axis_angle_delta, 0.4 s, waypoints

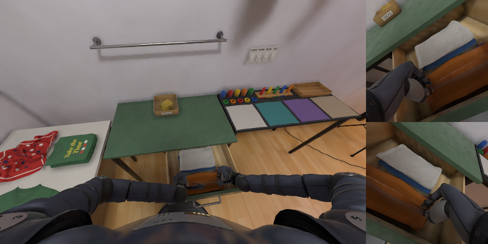R 321 -228 748, -15 11 -98, 98 15 -14, 0, tips 14 34 124, 22 48 125, 6 50 126, -13 47 121, -27 49 109. L 289 -15 749, -11 -16 -98, -98 -15 13, 0, tips 17 -33 124, 21 -48 125, 3 -44 124, -13 -47 122, -27 -49 110. Base. Head 0 52. Camera 125 0 1567, 62 0 -79, 0 -100 0

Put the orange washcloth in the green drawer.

right position: 2.1 0.3 -1.3; rotation: -0.08 1.00 0.05 2.2; gripper: 0.0; thumb: 0.5 3.6 -1.7; index: -0.4 -2.0 -1.0; middle: -0.1 -1.2 -0.6; ring: 0.0 0.0 0.0; little: 0.0 0.0 0.0
left position: 1.9 0.2 -1.4; rotation: -0.15 0.99 -0.01 2.4; gripper: 0.1; thumb: 0.3 -3.2 -1.4; index: -0.2 1.9 -1.0; middle: 0.2 0.7 -0.4; ring: 0.0 -0.1 0.0; little: 0.0 0.0 0.0
base: -0.1 0.0 0.1
head: 0.1 0.0
